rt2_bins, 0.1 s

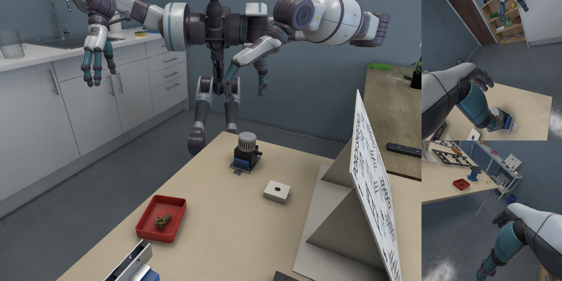R 593 -359 983, 0 0 -100, 100 0 0, 119, tips 21 -14 152, 30 130 154, 6 130 155. L 698 150 973, 2 0 -100, -42 91 -1, 85, tips 21 -5 154, 34 -111 155, 9 -110 155. Base. Camera 1468 123 1240, -86 -9 -50, -11 99 0

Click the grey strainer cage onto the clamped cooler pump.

0 128 128 128 128 128 128 0 128 128 128 128 128 128 128 128 128 122 127 133 128 128 128 73 128 128 128 128 128 128 128 128 128 128 128 128
